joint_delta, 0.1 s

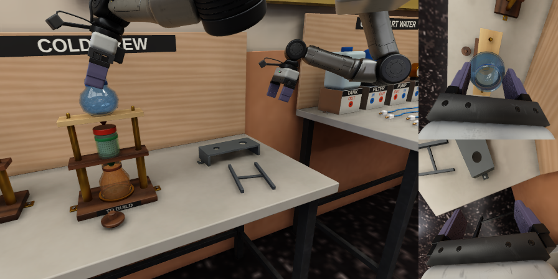R joints -27 -6 -21 133 -5 -91 155, 253 -77 215, 26 22 -94, 62 -79 -1, 94. L joints 40 51 -38 87 39 -88 -110, 578 477 330, 25 29 -92, 77 -64 0, 64. Torso joints 507. Camera 68 888 386, 43 -84 -34, -90 -44 -3

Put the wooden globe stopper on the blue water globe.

L501502501505502496501500
